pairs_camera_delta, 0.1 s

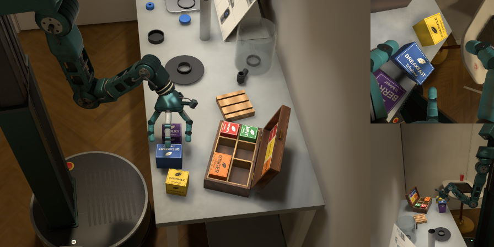R -51 52 1635, 0 99 12, -88 6 -46, 117, tips 0 -67 152, 58 33 153, -58 33 152. Base. Camera 2253, -1 -61 -79

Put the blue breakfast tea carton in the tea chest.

position x=-3 y=+1 z=+4 rotation rx=+0.2 ry=-0.3 rz=+0.3 grip=+1 thumb thumb_x=+0 thumb_y=+0 thumb_z=+0 index index_x=+0 index_y=+0 index_z=+0 middle middle_x=+0 middle_y=+0 middle_z=+0 | base forward=+0 left=+0 turn_left=+0.0
